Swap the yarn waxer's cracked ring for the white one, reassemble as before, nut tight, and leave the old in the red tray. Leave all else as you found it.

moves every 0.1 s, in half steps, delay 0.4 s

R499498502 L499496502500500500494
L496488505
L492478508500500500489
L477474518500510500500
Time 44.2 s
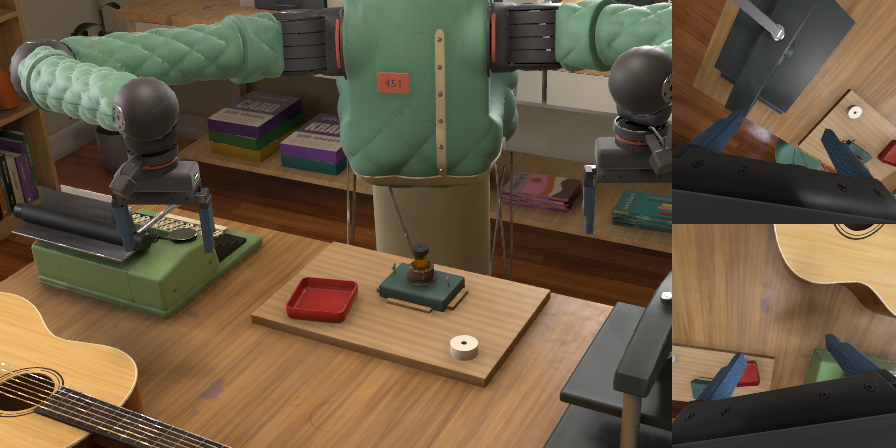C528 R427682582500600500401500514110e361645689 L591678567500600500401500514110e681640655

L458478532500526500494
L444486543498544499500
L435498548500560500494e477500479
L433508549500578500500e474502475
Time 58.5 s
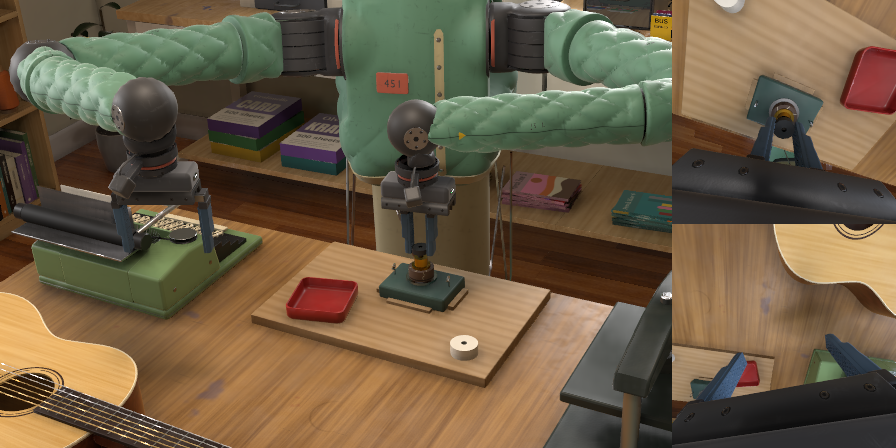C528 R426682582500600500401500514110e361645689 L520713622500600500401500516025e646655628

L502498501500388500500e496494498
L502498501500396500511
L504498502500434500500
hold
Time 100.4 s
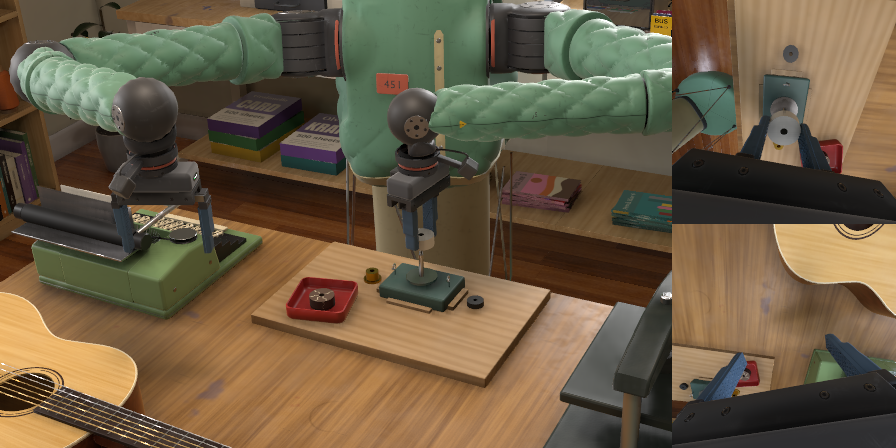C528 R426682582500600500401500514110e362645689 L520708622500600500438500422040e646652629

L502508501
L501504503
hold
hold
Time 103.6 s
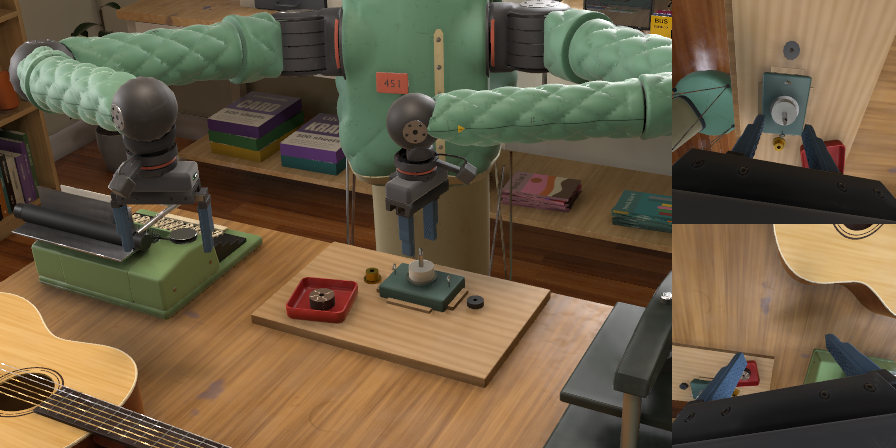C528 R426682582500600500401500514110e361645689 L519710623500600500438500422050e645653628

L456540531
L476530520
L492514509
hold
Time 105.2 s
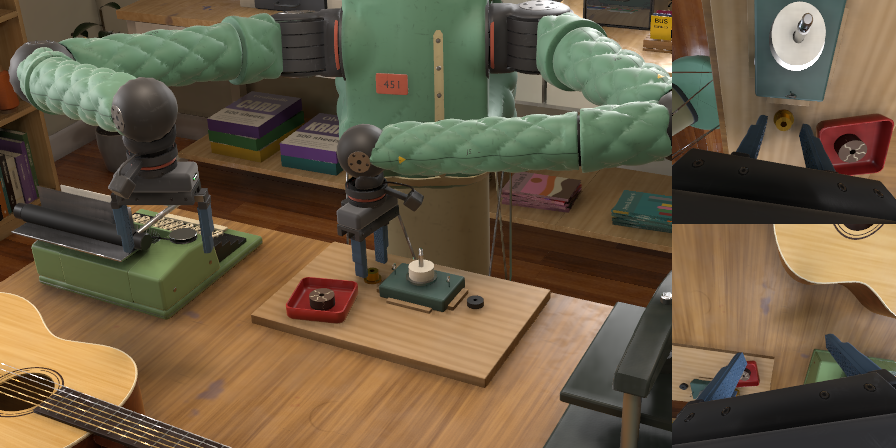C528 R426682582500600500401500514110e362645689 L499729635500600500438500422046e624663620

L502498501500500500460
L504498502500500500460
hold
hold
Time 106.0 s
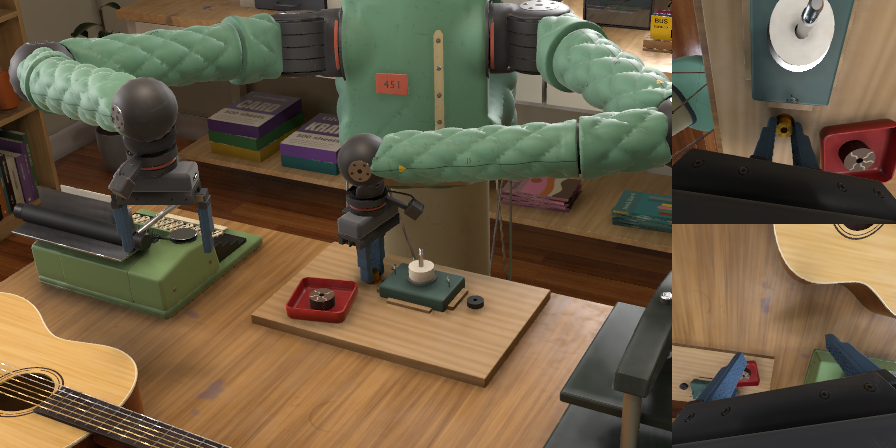C528 R426682582500600500401500514110e362645689 L499731635500600500438500422021e624664620

L516424494e515460506
L531414483
L549422473
L569434458
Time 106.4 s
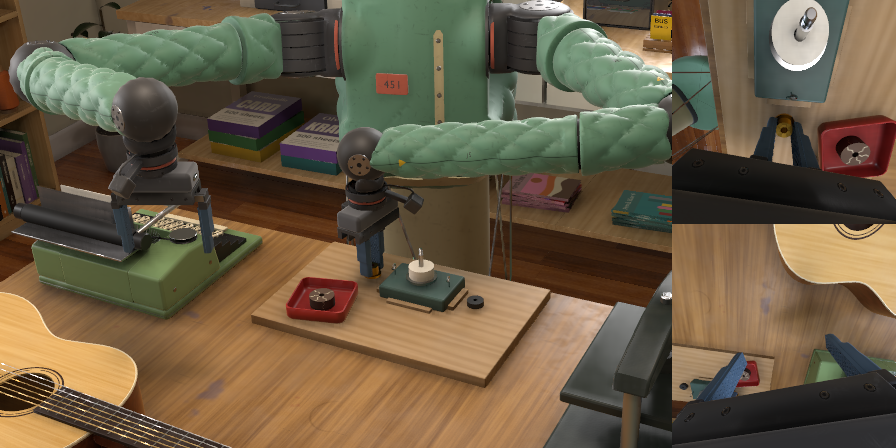C528 R426682582500600500401500514110e362645689 L500725635500600500438500422021e624660620

L580454452
L568480460
L546502474
L523506486
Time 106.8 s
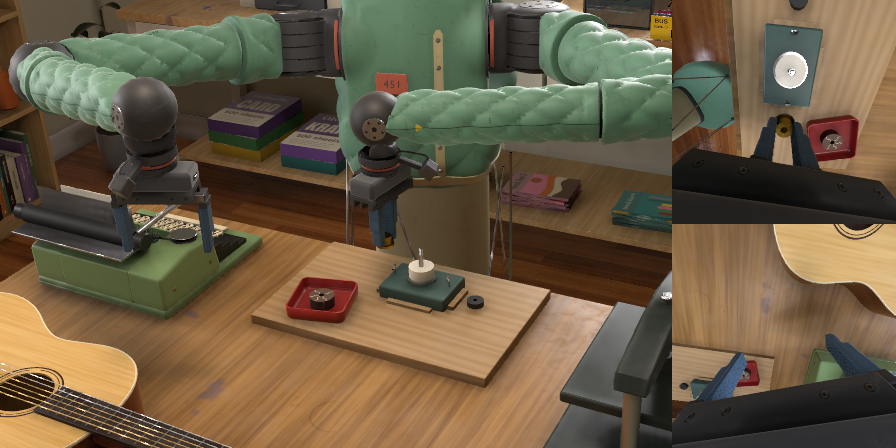C528 R426682582500600500401500514110e362645689 L509709629500600500438500422021e636652625

hold
hold
hold
L503506503e495504498
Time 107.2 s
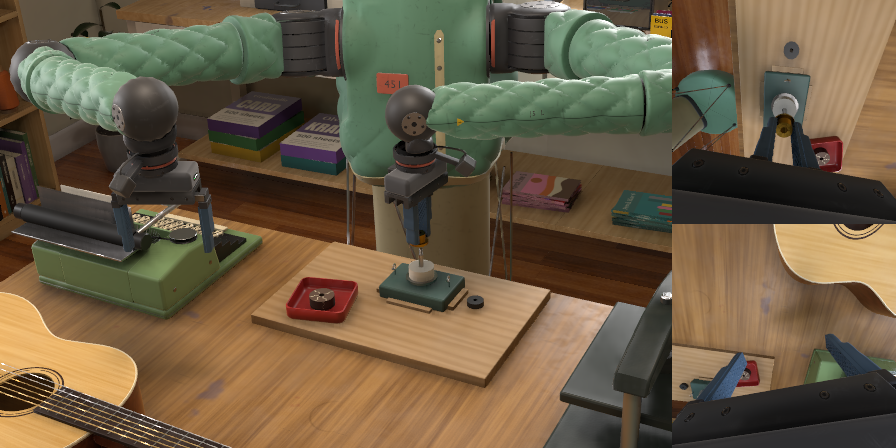C528 R426682582500600500401500514110e361645689 L520707622500600500438500422021e646653629

L501516503
L499520502
L501520503
L502512501
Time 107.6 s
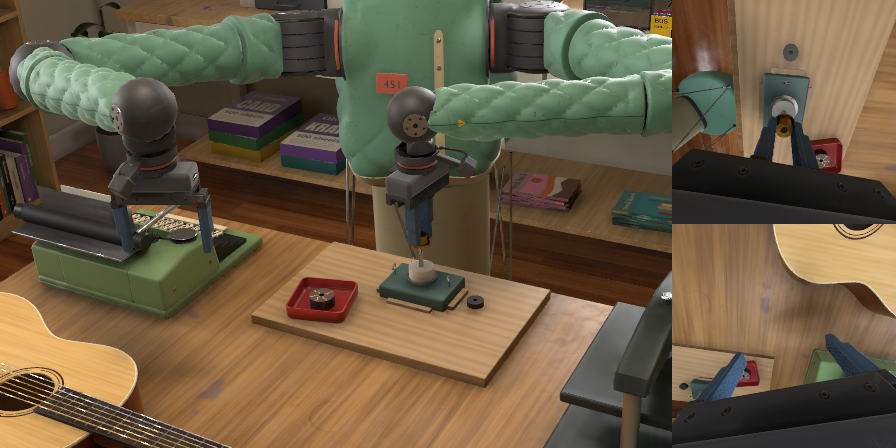C528 R426682582500600500401500514110e361645689 L520708622500600500438500422021e646653629

L502508501
hold
hold
hold
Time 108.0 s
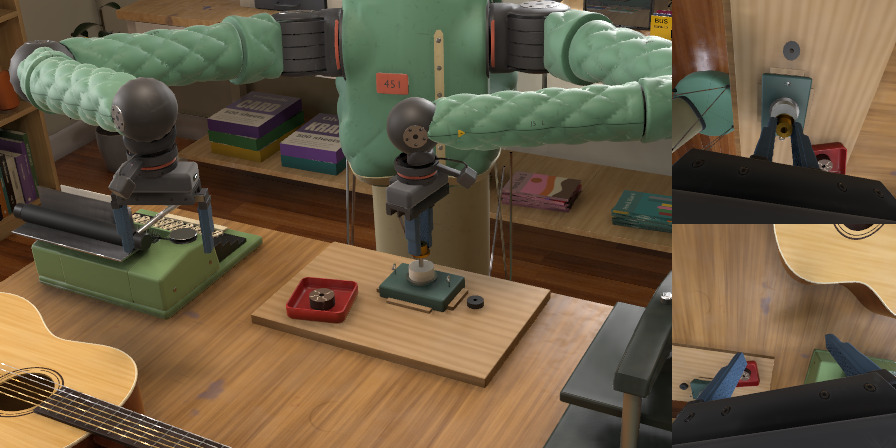C528 R426682582500600500401500514110e362645689 L520713622500600500438500422021e645655628

L503504503
L503510503
L502516501
L502518501
L501514503
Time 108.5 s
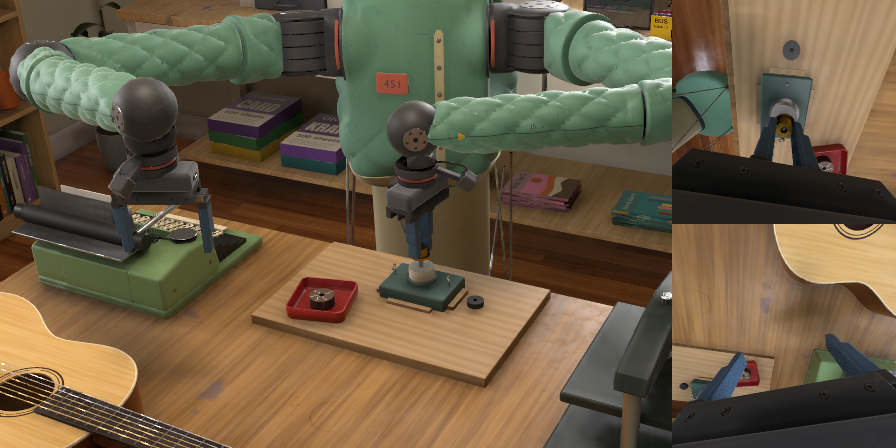C528 R426682582500600500401500514110e361645689 L520713622500600500438500422021e645655628

L501506503498500499521
hold
hold
hold
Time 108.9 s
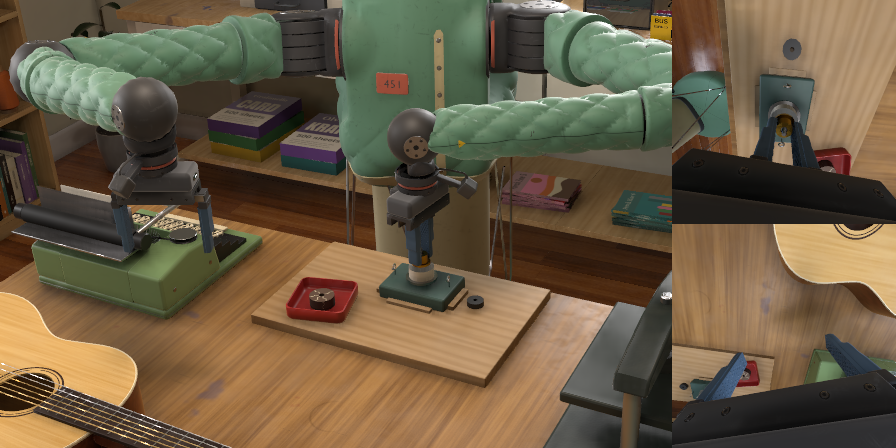C528 R426682582500600500401500514110e361645689 L520718622500600500438500422021e645658628

hold
hold
L502484501
L502472501
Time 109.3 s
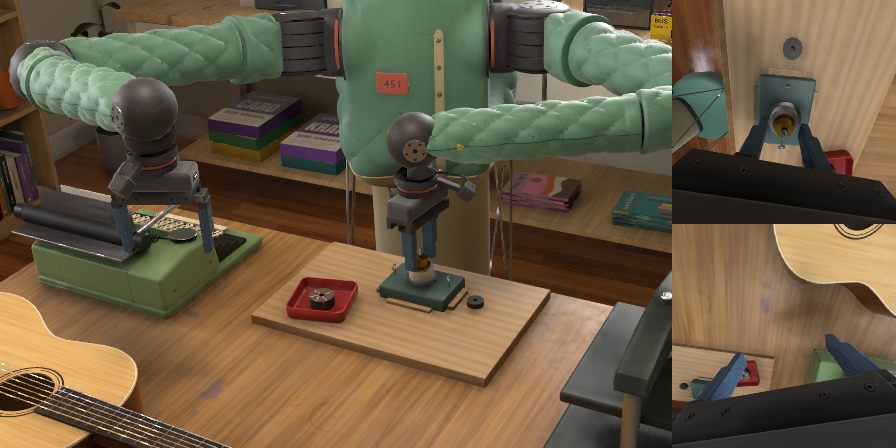C528 R426682582500600500401500514110e361645689 L520718622501600500438500422042e645658628

L501462503
L505460502
L521468492e512488507
L538482477500502500503e529494515
L561502465
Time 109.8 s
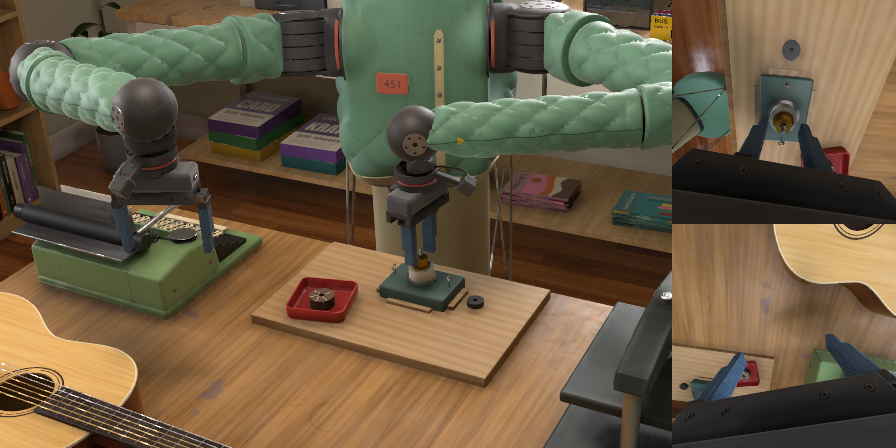C528 R426682582500600500401500514110e361645689 L520713622500600499438500422042e645655628

L576522457502502501504
L573540458502504501500
L562548464
L538544477498502499500
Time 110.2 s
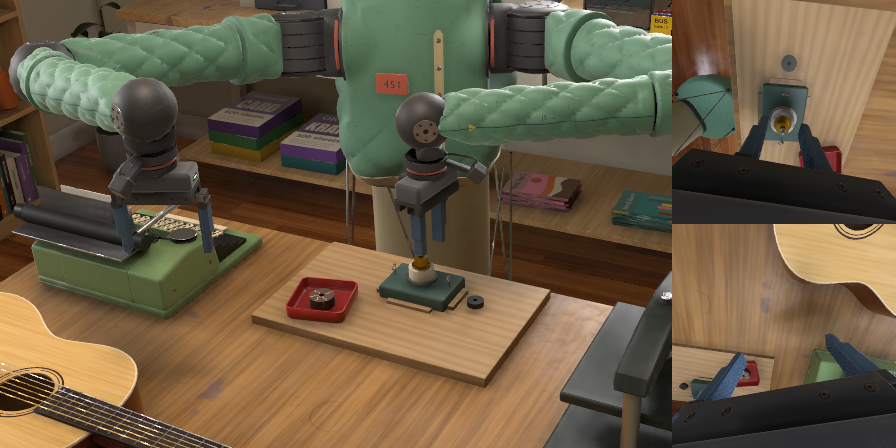C528 R426682582500600500401500514110e362645689 L527710618501600499437500422045e652654632

L519536491498502499500
L507520499e498508499
Le497502497
hold
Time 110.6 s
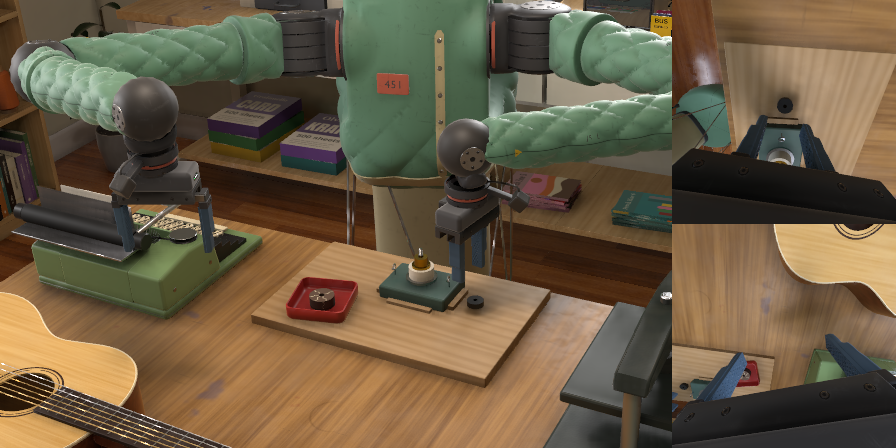C528 R427682582500600500401500514110e361645689 L540720610500600500435500424046e663660637

hold
hold
hold
L500496500
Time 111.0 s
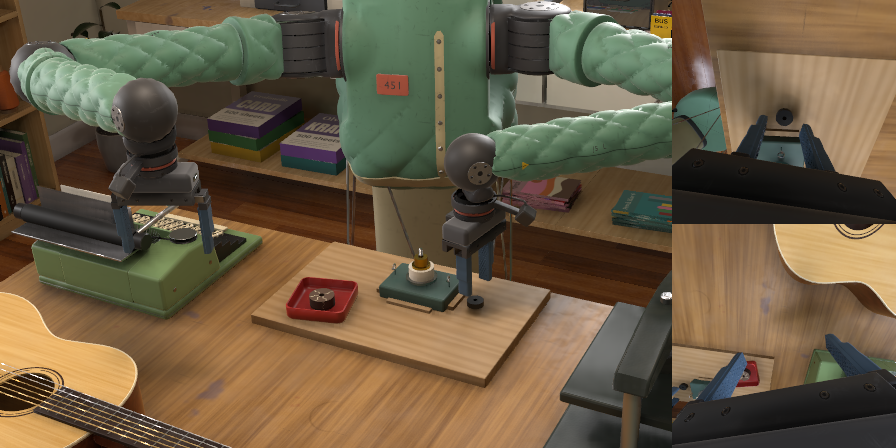C528 R427681582500600500401500514110e361644689 L540722609500600500435500424046e663660638

hold
hold
hold
L500510500
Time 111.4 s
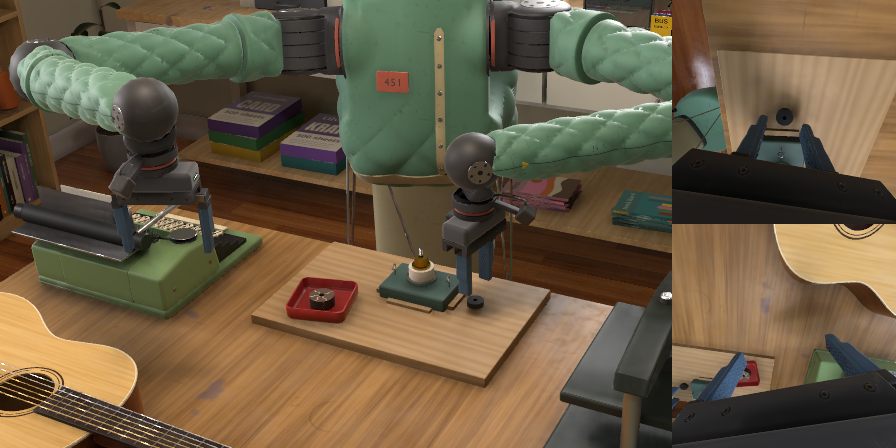C528 R427682582500600500401500514110e361645689 L540723609500600500435500424046e663661638

L500524500
L499532502
L501532503
L501526503
L502516501
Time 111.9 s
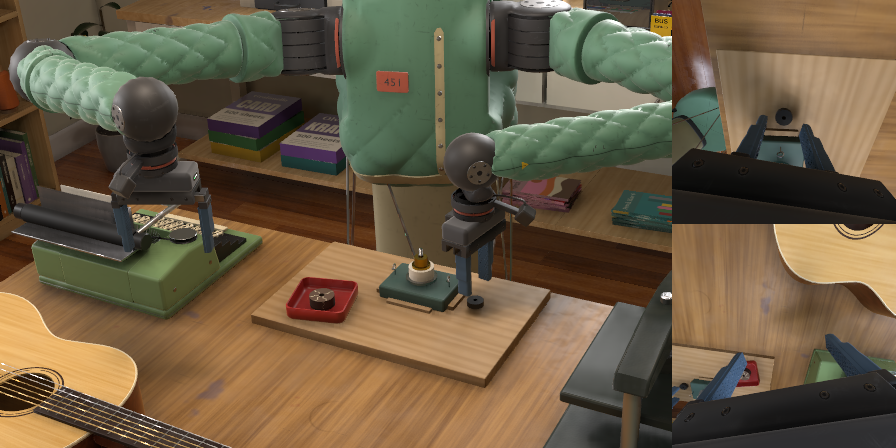C528 R427682582500600500401500514110e361645689 L540723609500600500435500424046e663661637

L502506501
hold
L501498503
L501498503500500500460
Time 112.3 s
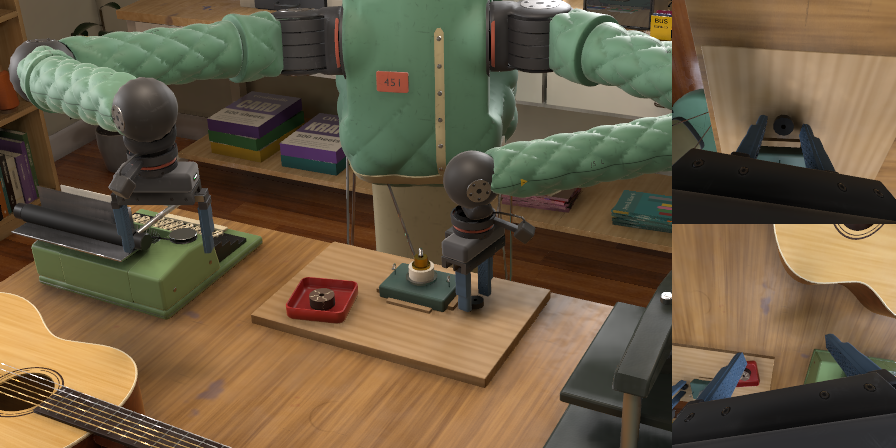C528 R427682582500600500401500514110e361645689 L540731609500600500435500424046e663665637

L499498502500500500460
L500498500500500500460
L502498501499500502475
hold
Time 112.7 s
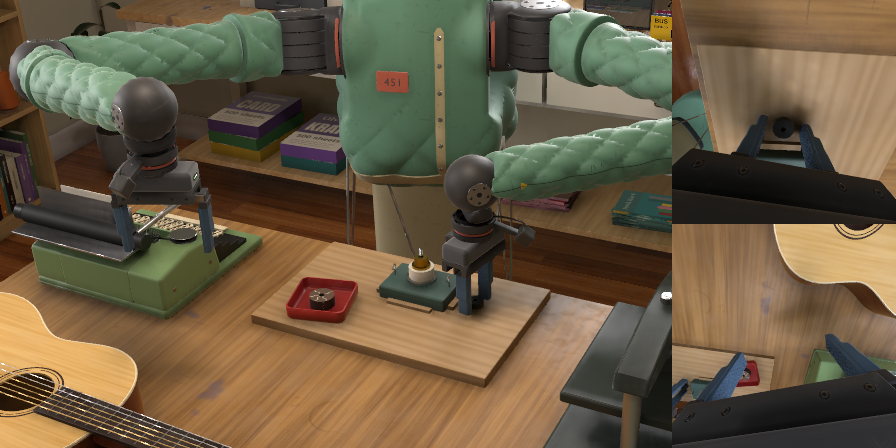C528 R426682582500600500401500514110e361645689 L540732609500600500435500424043e663666637

L501496503500500500500
hold
hold
L502498501
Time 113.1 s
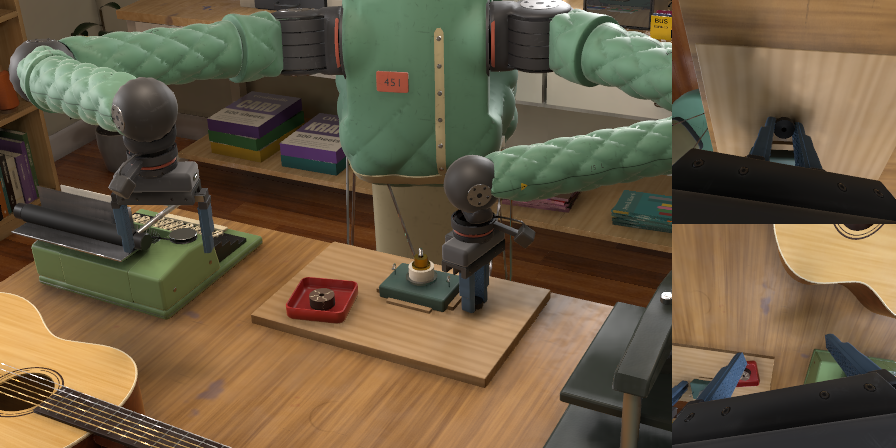C528 R426682582500600500401500514110e361645689 L540732609500600500435500424025e663666637

hold
hold
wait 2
L503498503
hold
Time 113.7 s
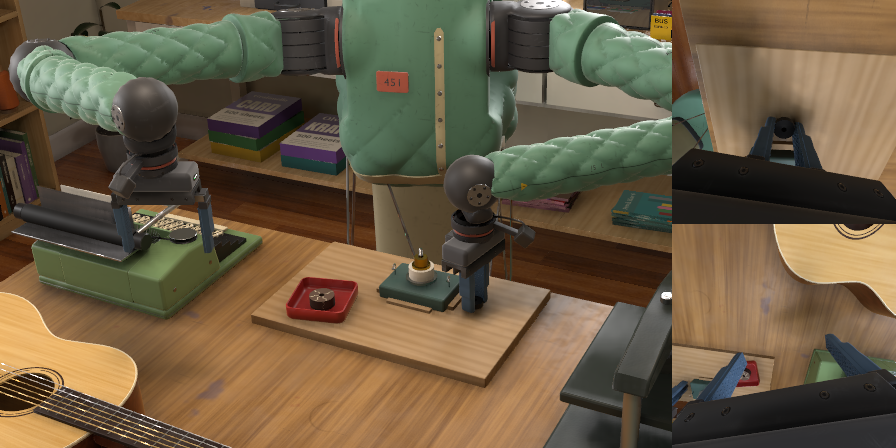C528 R427682582500600500401500514110e361645689 L540732609500600500435500424025e663666637

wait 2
L501486503
L501472503
Re507506490 L498454504500498500500e493480495
L493440506500496500500e490474493
L484430512500494500500e479472489
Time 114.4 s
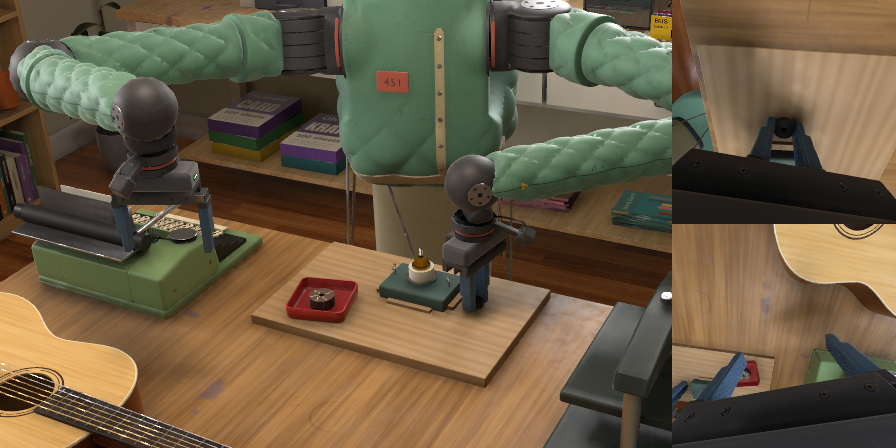C528 R427682582500600500401500514110e361645689 L540732609500600500435500424025e663666637

L471430520500492500500e474472484
L458436527500492500500e458472477
L448444534500494500500
L440462542500494500500
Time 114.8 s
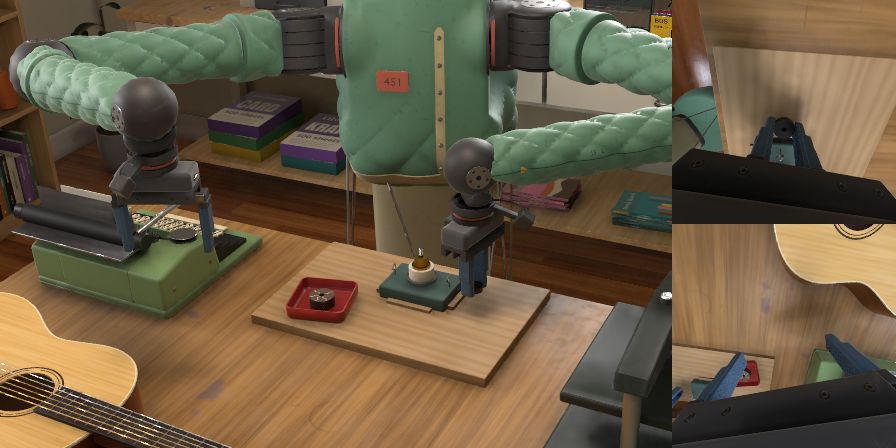C528 R427682582500600500401500514110e361645689 L539721610500600500436500423025e662659637

L436476542500492500500
L451496533500492500500
L471506522
L489504510501498503500
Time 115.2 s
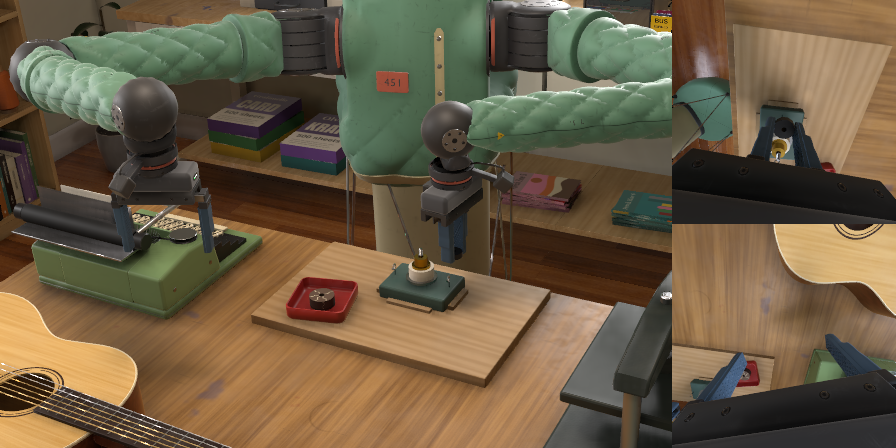C528 R426682582500600500401500514110e361645689 L531710615500600500440500420025e656654634

hold
L503498503
hold
hold
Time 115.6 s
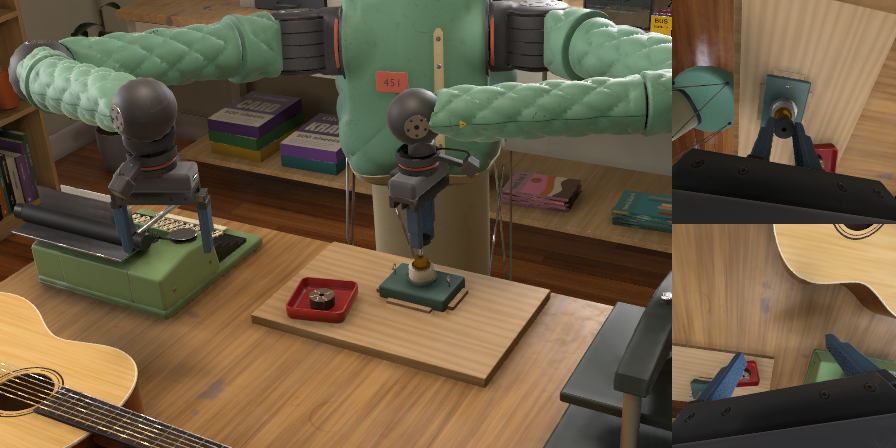C528 R426682582500600500401500514110e361645689 L520708622501600500444500417025e646653629

hold
L502502501
L502508501
L502512501
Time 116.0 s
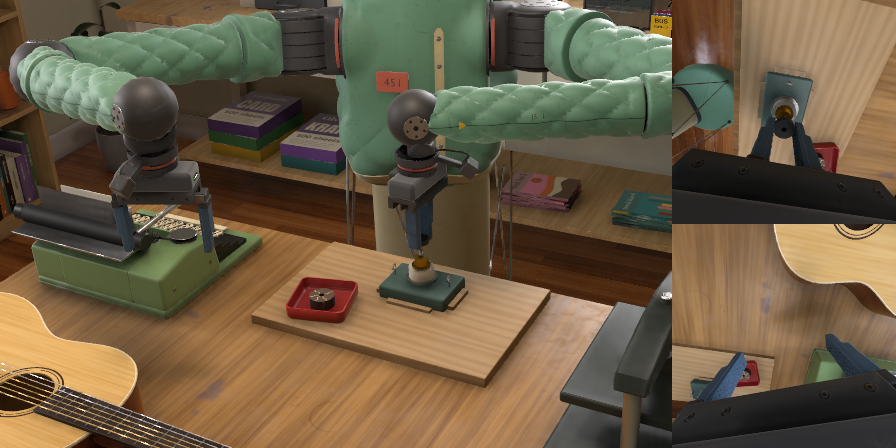C528 R426682582500600500401500514110e361645689 L520709622500600500444500417025e646653629

L501512503
L501510503
L501508503
hold
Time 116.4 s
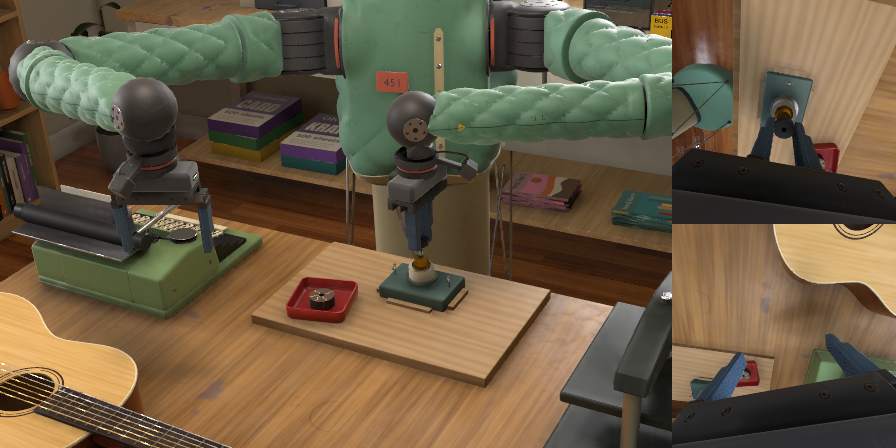C528 R426682582500600500401500514110e361645689 L520710622500600500444500417025e646654628

hold
L501502503500546500500e499506497
L501502503500592500500
L501502503500612500500
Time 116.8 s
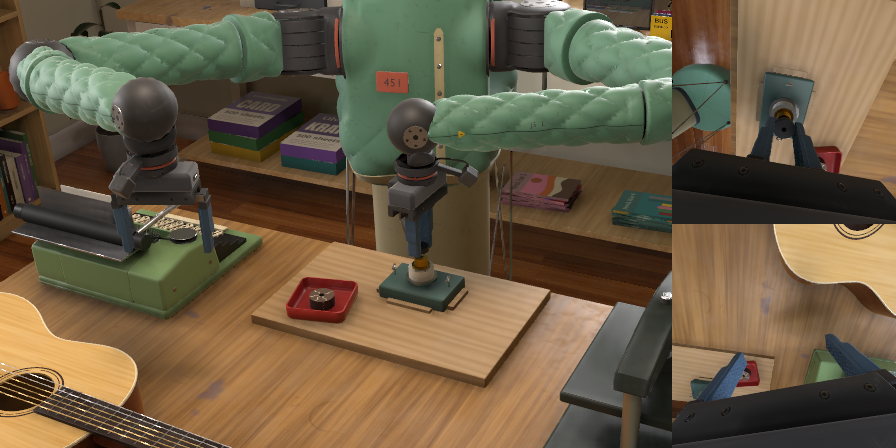C528 R426682582500600500401500514110e361645689 L520712622500600500444500417025e645655628

L501502503500612500500e499514497
L501502503500610500500
L501502503500612500500
L501502503500614500500e499516497
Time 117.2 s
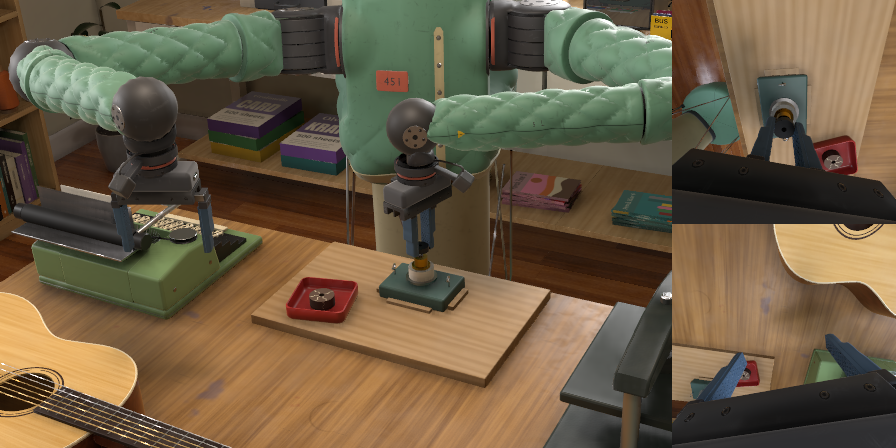C528 R426682582500600500401500514110e361645689 L520712622500600500420500440025e645655628

L501502503500614500500
L501502503500614500500
L501502503502614501500e495516498
L501502503502612501500
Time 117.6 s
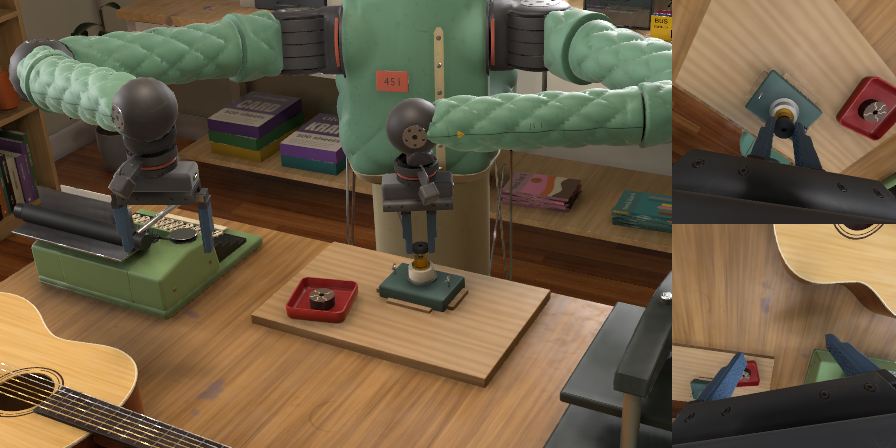C528 R426682582500600500401500514110e361645689 L520712622500600500404500528025e645657628

L501502503500614500500e495510498
L501502503500614500500
L501502503500612500500
L501502503500614500500
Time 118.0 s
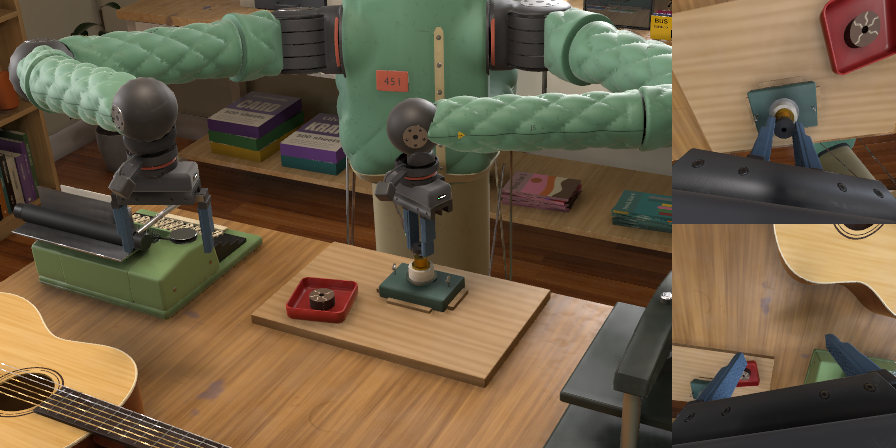C528 R426682582500600500401500514110e361645689 L520712622500600500457500590025e645659628

L501502503500614500500e495510498
L501502503500614500500
L501502503500610500500
L501502503500610500500e493514497
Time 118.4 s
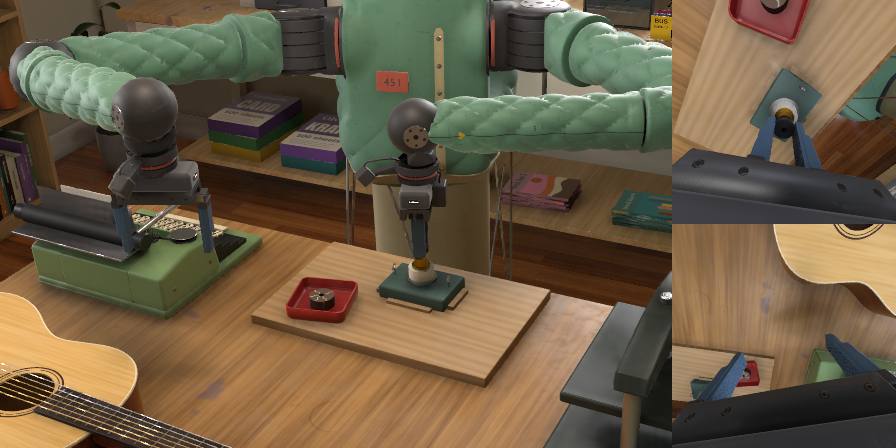C528 R426682582500600500401500514110e361645689 L520712622500600500538500592025e646661628

L501502503500614500500
L501502503500614500500
L501502503500612500500e495510498
L501502503500614500500
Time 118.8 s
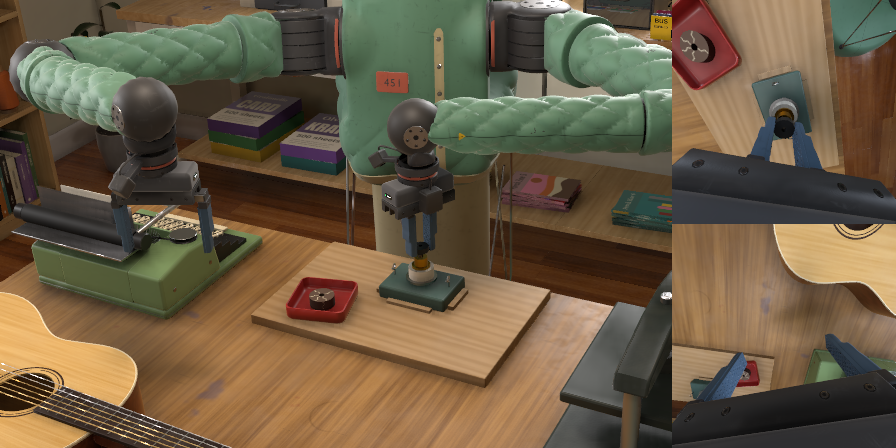C528 R426682582500600500401500514110e361645689 L520712622500600500590500543025e645661628

L501502503500612500500
L501502503500610500500e495510498
L501502503500604500511
L501502503500566500500
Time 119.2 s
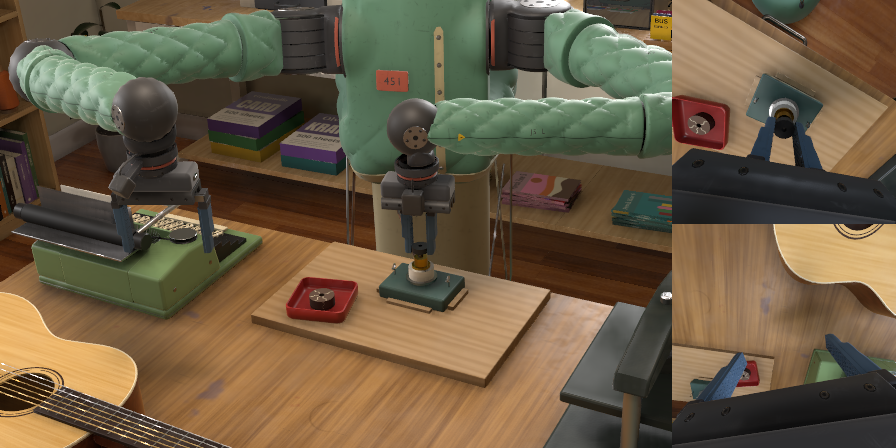C528 R426682582500600500401500514110e361645689 L520712622500600500588500452025e645662628

L501502503500524500500
hold
L503496503500492500500
L504496502500454500500
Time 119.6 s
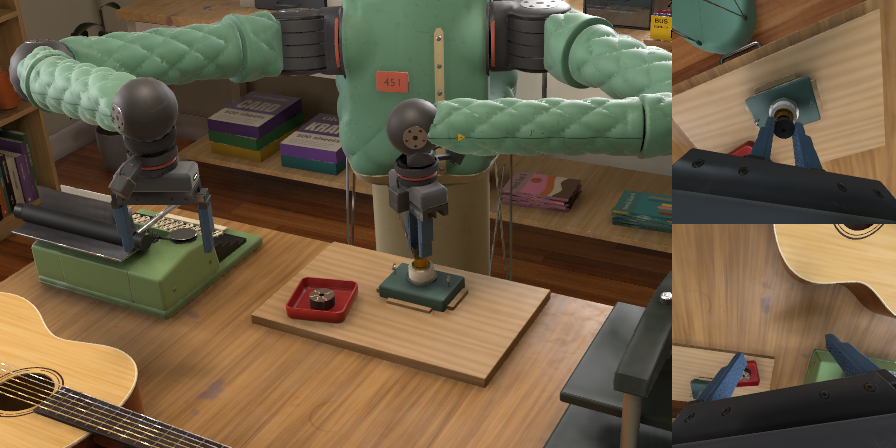C528 R426682582500600500401500514110e361645689 L520712622500600500535500406025e645663628

L502496501500412500500e496498498
L502498501500394500500
L501496503498388499500
L501496503497388501500
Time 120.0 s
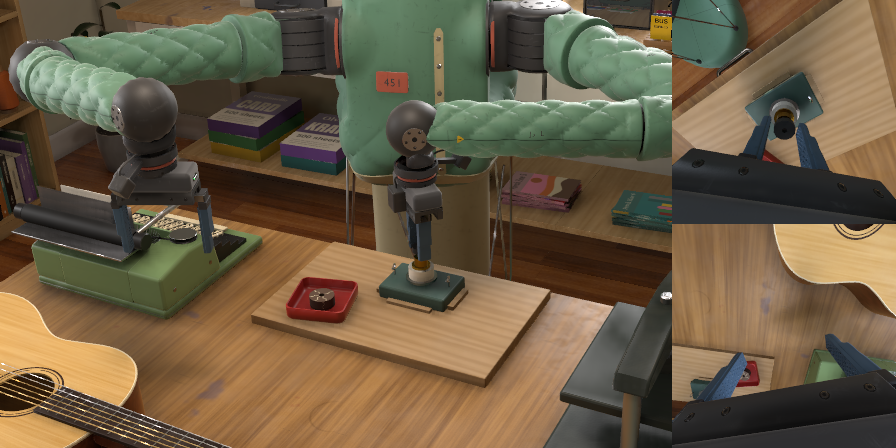C528 R426682582500600500401500514110e361645689 L519713622500600500527500404036e645664628

L502498501499390502500e498502499
L504498502500388500500
L504496502500388500500e496498498
L501498503500390500500
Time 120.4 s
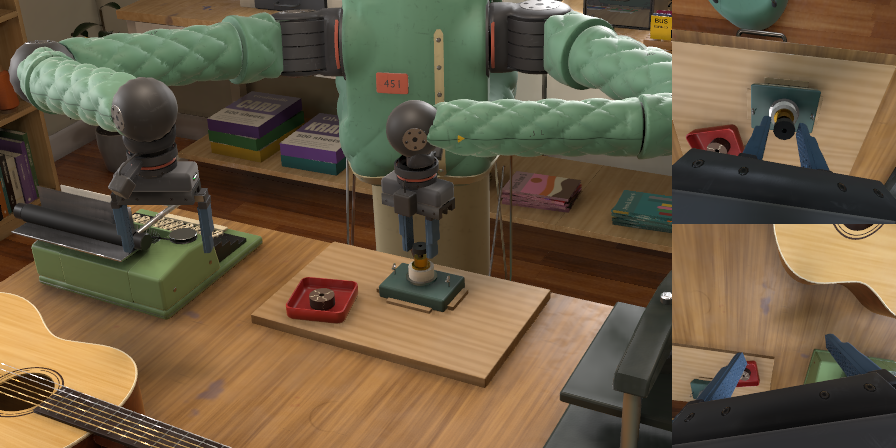C528 R426682582500600500401500514110e361645689 L519713622501600500590499456036e645663628

L502496501500388500500e496498498
L501498503500388500500
L501496503499386502500
L502496501499388502500e498500499
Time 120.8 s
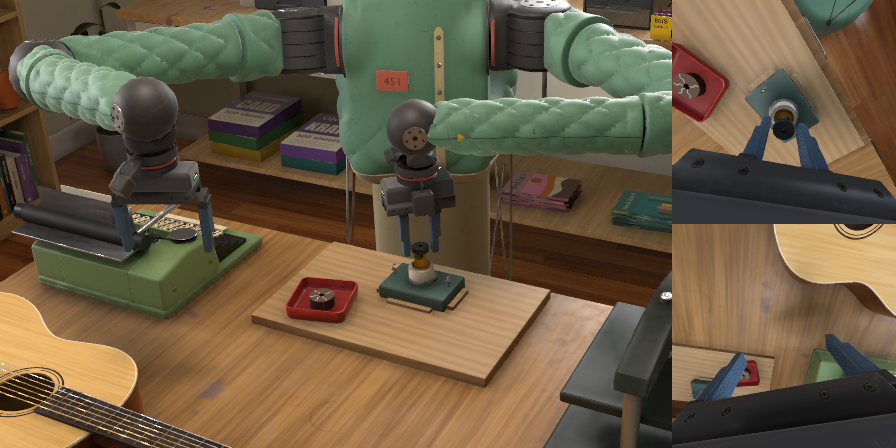C528 R426682582500600500401500514110e361645689 L520713622500600500593500537036e645661628

L502498501500390500500
L502498501500390500500e495498498
L501498503500390500500
L504496502500386500500e498494499
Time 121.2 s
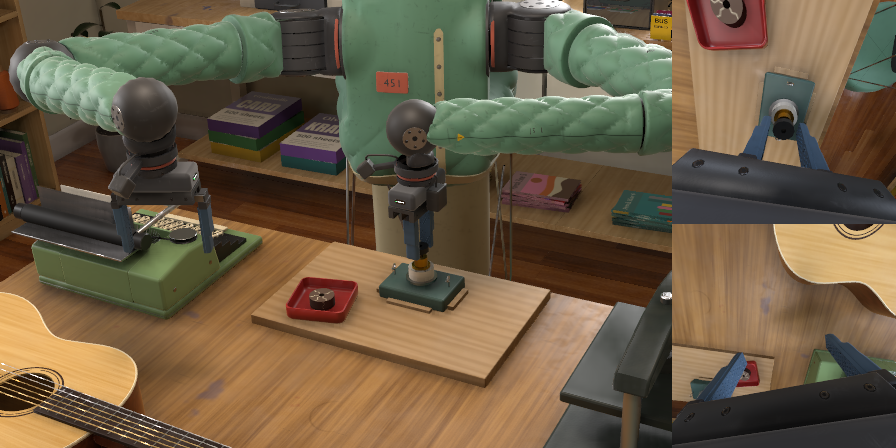C528 R426682582500600500401500514110e361645689 L520713622500600500544500590036e645661628

L504496502500388500500
L501496503500390500500
L501498503499390502500e496502498
L502498501499390502500
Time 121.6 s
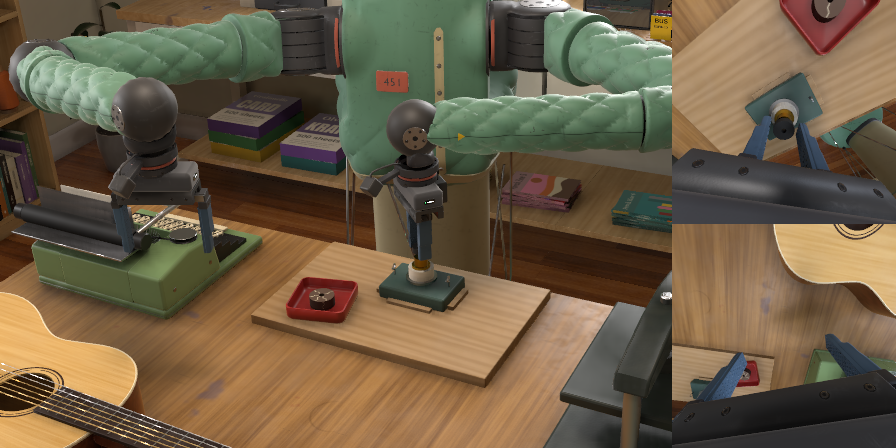C528 R426682582500600500401500514110e361645689 L520713622500600500463500593036e645659628

L502496501500388500500e495500498
L501496503500388500500
L501496503499390502500e498498499
L501498503499390502500
